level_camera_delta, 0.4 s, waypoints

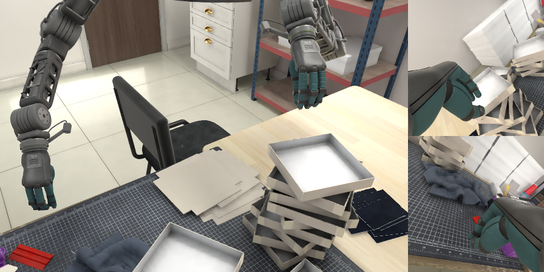R -388 656 619, 5 98 -18, 27 -19 -94, 0, tips 14 39 124, 21 48 125, 4 49 125, -12 51 122. L 224 399 698, 2 97 -26, -8 26 96, 18, tips 15 -31 125, 21 -63 126, 4 -63 125, -12 -64 121. Base. Camera 714, 0 58 81, 100 0 0

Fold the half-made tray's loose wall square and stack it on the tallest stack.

done
